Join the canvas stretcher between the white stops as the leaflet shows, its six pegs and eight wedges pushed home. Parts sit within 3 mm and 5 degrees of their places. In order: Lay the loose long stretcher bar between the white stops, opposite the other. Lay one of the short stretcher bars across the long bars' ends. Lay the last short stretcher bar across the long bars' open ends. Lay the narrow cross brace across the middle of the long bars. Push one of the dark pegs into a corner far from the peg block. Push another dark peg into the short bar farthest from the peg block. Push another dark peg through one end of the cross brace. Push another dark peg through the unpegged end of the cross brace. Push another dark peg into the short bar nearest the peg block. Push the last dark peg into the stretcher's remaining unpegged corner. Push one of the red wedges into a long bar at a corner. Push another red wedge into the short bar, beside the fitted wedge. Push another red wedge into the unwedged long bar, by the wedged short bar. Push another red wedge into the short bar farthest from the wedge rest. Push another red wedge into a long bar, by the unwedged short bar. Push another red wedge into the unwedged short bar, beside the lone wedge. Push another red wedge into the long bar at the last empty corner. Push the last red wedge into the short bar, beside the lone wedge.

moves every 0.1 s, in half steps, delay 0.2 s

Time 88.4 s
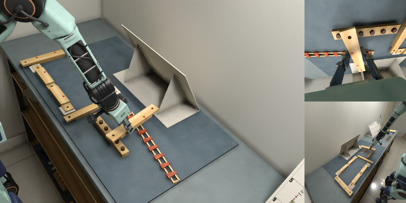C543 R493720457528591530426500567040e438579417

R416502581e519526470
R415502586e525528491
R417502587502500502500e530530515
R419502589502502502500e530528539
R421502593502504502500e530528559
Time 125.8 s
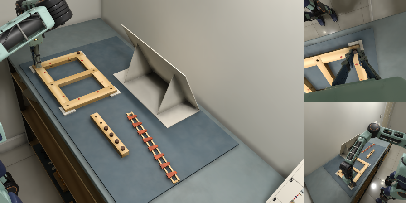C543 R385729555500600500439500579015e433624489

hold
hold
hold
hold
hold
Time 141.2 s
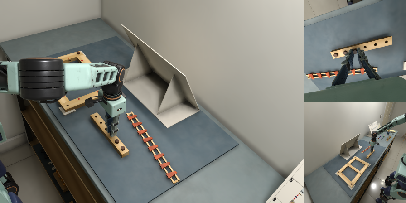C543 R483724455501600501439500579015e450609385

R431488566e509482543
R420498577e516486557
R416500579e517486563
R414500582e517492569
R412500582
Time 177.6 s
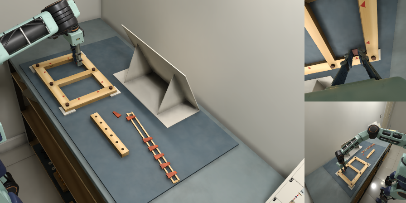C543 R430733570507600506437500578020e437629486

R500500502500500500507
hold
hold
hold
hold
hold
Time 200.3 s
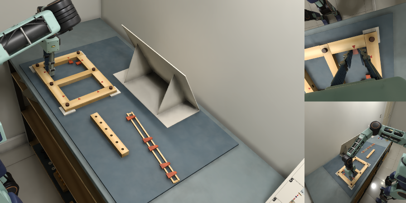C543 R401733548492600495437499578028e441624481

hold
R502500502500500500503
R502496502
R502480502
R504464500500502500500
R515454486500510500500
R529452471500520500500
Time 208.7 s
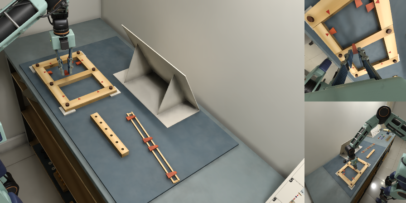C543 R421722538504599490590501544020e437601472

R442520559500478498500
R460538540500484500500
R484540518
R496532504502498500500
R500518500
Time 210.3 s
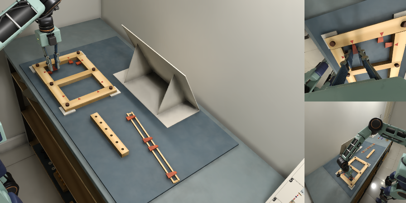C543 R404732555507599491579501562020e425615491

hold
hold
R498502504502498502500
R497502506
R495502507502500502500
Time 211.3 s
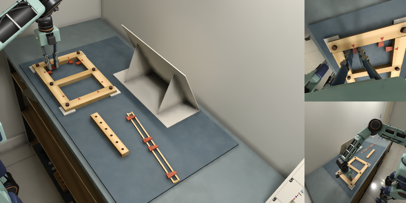C543 R402732557505600493578501562021e425616492

R502504498517500512500
R500502500513500511500
R498500502509500507500
hold
R498500502
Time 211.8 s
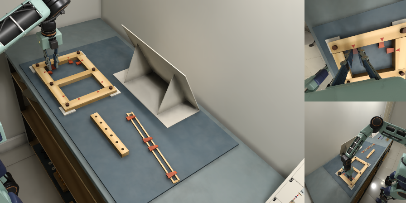C543 R402733557495600506578500562021e432614485

hold
hold
R498500502500500500507
hold
hold
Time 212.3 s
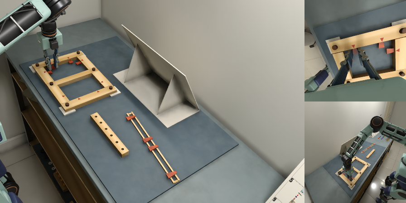C543 R402733558494600507578500562022e433614485

hold
hold
hold
R502502498500502500500
R502502498498504500500
R502502498498504498500
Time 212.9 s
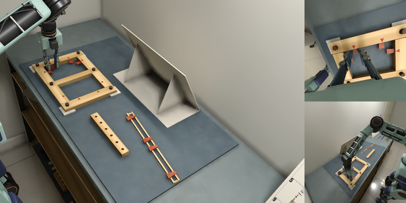C543 R402733558494600507578500562028e433614485

hold
hold
hold
R500500500500500500491
hold
hold
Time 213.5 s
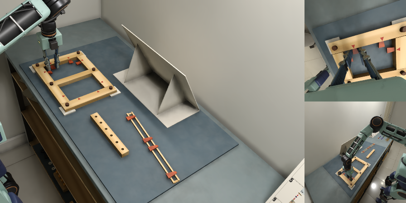C543 R402733557495600506580500560028e432614485

hold
hold
hold
R500498500496500496500
R500498502489498493500
R498498502489498493500
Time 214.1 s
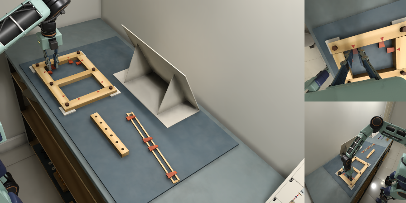C543 R402733557496600506580500560020e432614485

R498498502493498495500
R500500500
R500502500502500502500
R500502500509500505500
R500502500511500507500
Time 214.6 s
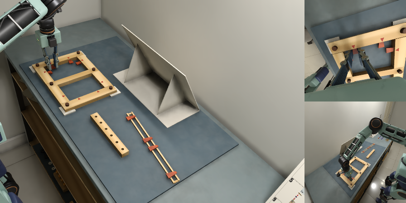C543 R402733558499600500579500561021e429615489

R500500500509500507500
R498500502
hold
hold
hold
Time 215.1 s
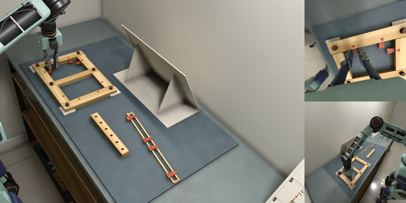C543 R402733558495600506579500562021e432614485

R500500502500500500507
hold
hold
hold
hold
hold
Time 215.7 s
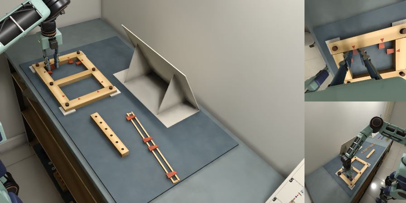C543 R402733558495600506579500562028e432614486

R500500498
R502496498500500500503
R502482498
R504466498
R513452491500494500500
R526450477500488500500
R552466458498478500500
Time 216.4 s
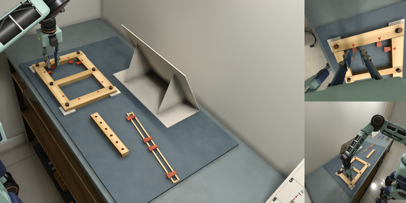C543 R403726557495600506578500563031e433610482

R574488442498468498500
R587500432498464498500
R589502430498462500500
R589502430498462498500
R591502428498462498500
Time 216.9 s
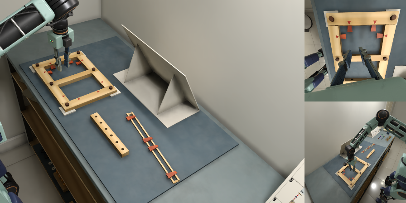C543 R421722543495600504559499580031e442606469

R591500428498460498500
R591500428498462498500
R591500428498462498500
R589500428498460498500
R591502428500460496500
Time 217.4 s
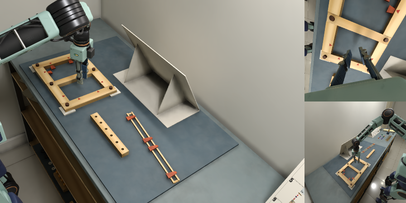C543 R446722524496600502526499596031e453607449

R589502430500462496500
R589500428498462498500
R589500428498462498500
R591500428500462496500
R589500430500462496500
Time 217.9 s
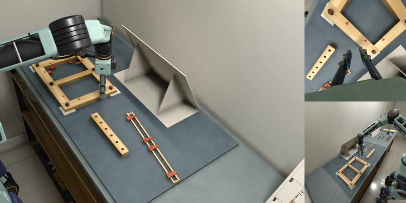C543 R474722502498600501486499599031e459611425

R587500430500462498500
R582504435500464498500
R563518449500472498500
R545530465500480498500
R522534484500490498500
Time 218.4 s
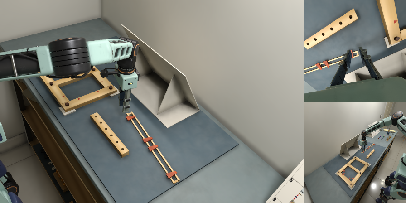C543 R495723486499600501456499590031e461615414

R507530493
R500518500
R502504502500500498500
hold
hold
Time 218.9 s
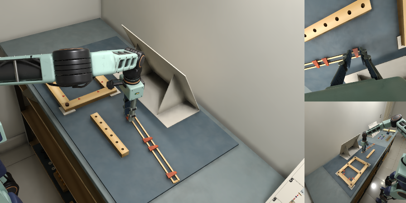C543 R499730482500600501450499587031e462621412

R498506502
R498512502
R500512500
R500510500
R500506500
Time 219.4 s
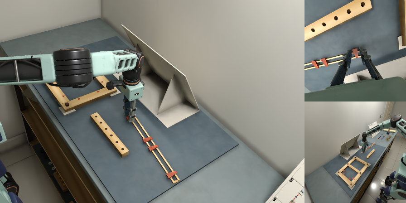C543 R499732483500600501450499587031e462622412

hold
hold
R500500500500498500488
hold
hold
hold
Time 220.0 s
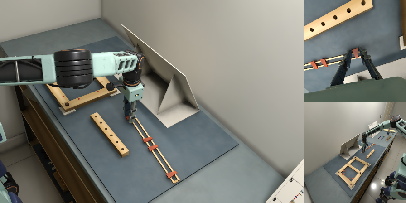C543 R499732483500600501450499586029e463622412

hold
hold
R500482500
R496462502
R484452516
R468454536500498500500
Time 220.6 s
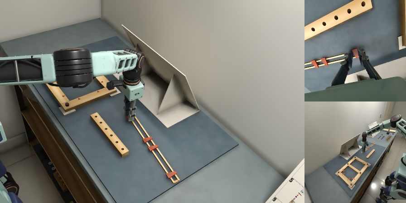C543 R499728483500600501449499586020e462620412

R444472560500496500500
R426492580500494500500
R419500589498494500500
R417500591498494502500
R415500592500494502500
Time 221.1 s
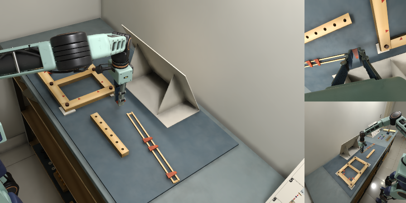C543 R483722500501600501446500584020e461614423

R415500592502494500500
R419500587502494500500
R428504578500494502500
R446524558500496502500
R466544536
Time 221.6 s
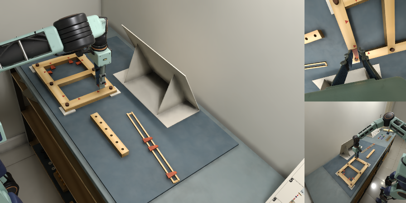C543 R462722522500600500442500581020e459614440

R486546516
R496536504
R500518500
R500506500
hold
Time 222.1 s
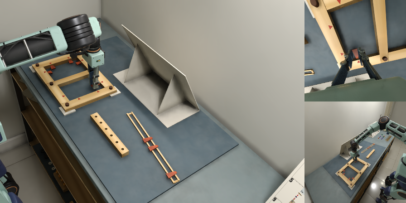C543 R456732529500600500441500581020e458621450

hold
R502502500
R502504502
R504502504
R505500506
R507500505
R506500503
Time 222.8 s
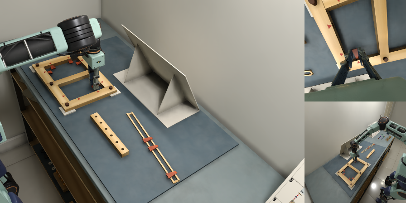C543 R456733529500600501441499581020e458621451

hold
hold
R500500500
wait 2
R502500504
R507500505
R507500505
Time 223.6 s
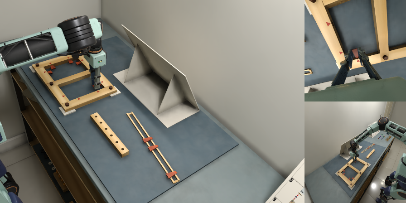C543 R457732530500600501441499581020e458622451

R507500505
R507500505
R507500505
R504500504502500498500
R502502502504500496500
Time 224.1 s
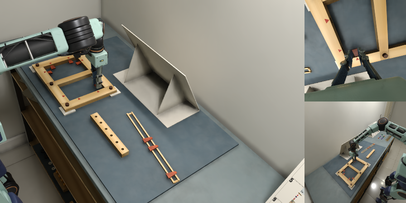C543 R459732531500600500441499581020e458623452

R502502500505500491500
R502502500509500489500
R500500500507500491500
R502500502
hold
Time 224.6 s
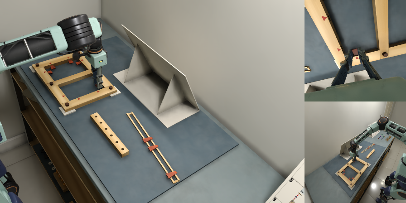C543 R460733532505600505441499581021e458621451

hold
hold
R500500500500500500507
Re504506496
hold
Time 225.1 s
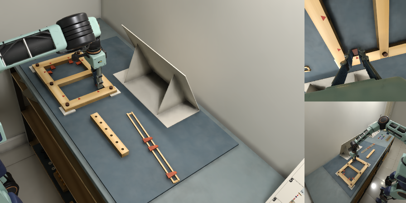C543 R460733532507600506441499581020e458620451

hold
hold
hold
R500484500
R502466498500500500503
R509452487
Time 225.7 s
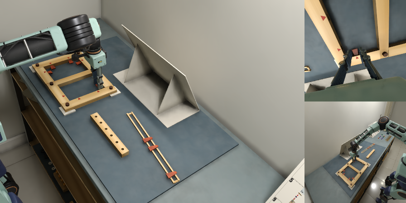C543 R460733532507600506441499581028e458621451

R521450472
R541466447498502502500
R554488424498504504500
R565498411498504502500
R567500408498504502500
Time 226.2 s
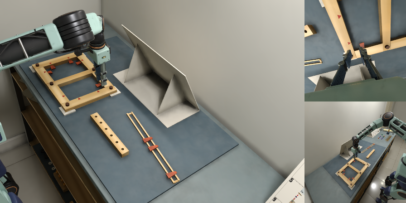C543 R466722523506600505442499581031e458614443

R567500408498504502500
R568500406496504502500
R566500406496504502500
R567502408498504502500e501512434
R566502406498504502500e499516436
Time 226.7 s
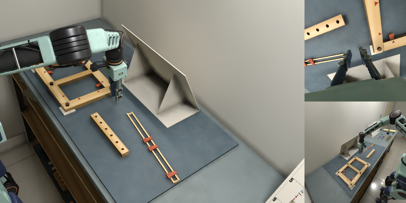C543 R485722498504600504445499583031e460612422

R568500406496504502500
R569500408496504502500
R567500410498504502500
R565500411498504502500
R558504417498504502500
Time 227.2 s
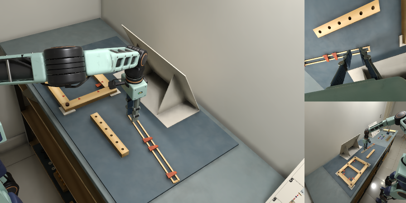C543 R504722473502600502448499585031e459616405

R547518435
R533530454498502500500
R518534476
R507530493
R500518500
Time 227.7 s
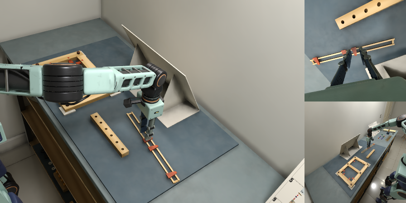C543 R518727454500600501450499587031e460623397

hold
hold
hold
R500506500
R502510500
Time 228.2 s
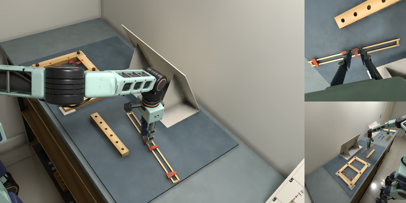C543 R518730454500600501450499587031e460624397

R502512502
R500512502
hold
hold
hold
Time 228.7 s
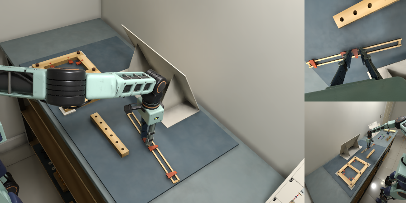C543 R518732455500600501450499587031e460626397

R500500500500500500488
hold
hold
hold
hold
hold
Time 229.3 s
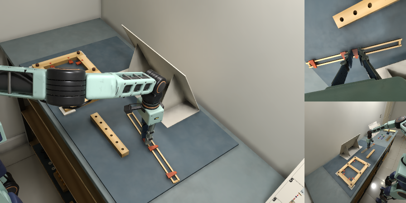C543 R518732455500600501450499587020e460626397

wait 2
R500484500
R498466502
R489452513500508500500
R475452529498516502500
R455470553498528502500
R440490575498540502500
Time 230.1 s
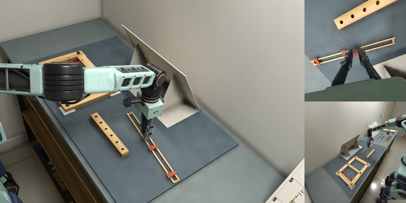C543 R516725456500600501454499589020e459622397

R431498586498548504500
R429500586501548506500
R427500586501548506500
R427500586500550504500
R425500590502550504500
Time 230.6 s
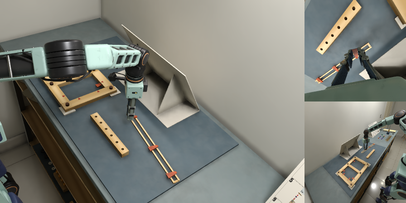C543 R498722477497600500492499600020e459614408

R425500588503550506500
R427500586503550506500
R429500586502548504500
R425500588502548504500
R427500586502548504500
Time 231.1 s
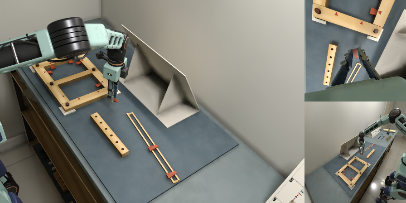C543 R477722502493600504539499592020e459609424

R430500582504548504500
R437504573504542504500
R452520555502532502500
R468536538502522502500
R486538518
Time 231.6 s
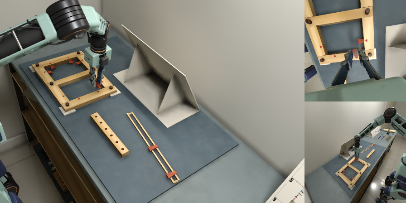C543 R457724524493599509575500566020e454606445

R496532504502502500500
R500518500
hold
hold
hold
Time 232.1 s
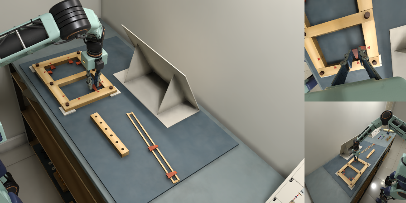C543 R455731527493599510578499563020e454610449

R502502498
R506504495500502500500
R506504495
R506502495
R504502496
R503502494
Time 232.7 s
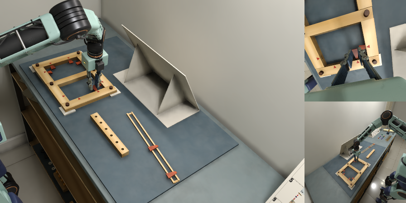C543 R456731526493599510579499562020e455610448

hold
hold
hold
R504500498498498500500
R505500493496498498500
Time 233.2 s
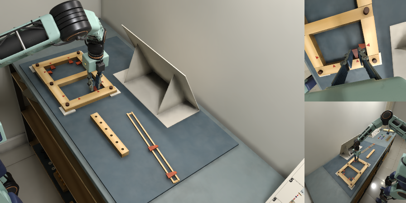C543 R457732525493599510579499562020e455610447

R505500493
R505502493498500498500
R505502493498500498500
R505500493496500496500
R502502496489500491500
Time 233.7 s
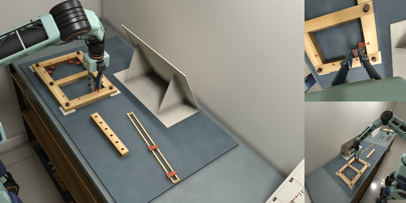C543 R458732523494600508578500563020e455610448

R500504500483500488500
R498502504483500488500
R500502502487500489500
R502500500493500493500
R502500498496500496500
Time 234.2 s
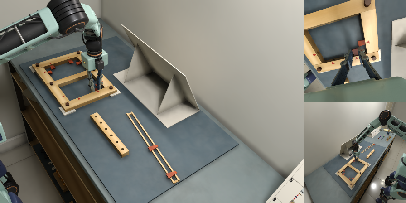C543 R459733523502600497578501563020e451609456

R502500498498500498500
hold
hold
R500500498500500500507
hold
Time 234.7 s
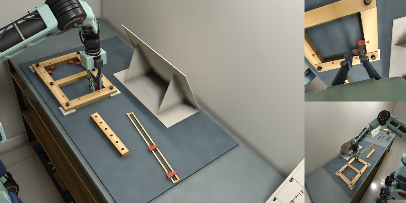C543 R459733523505600493578500563020e450608459

hold
R500500500
hold
hold
R498500502
R498496504500500500503
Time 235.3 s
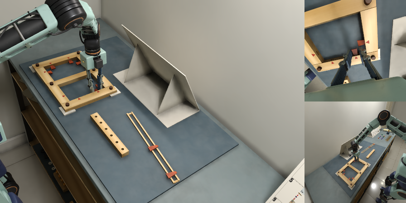C543 R459733523505600493578500563028e450608459

R498480502
R502462498500502500500
R514452482500508500500
R530454461500516500500
R547472435502530502500
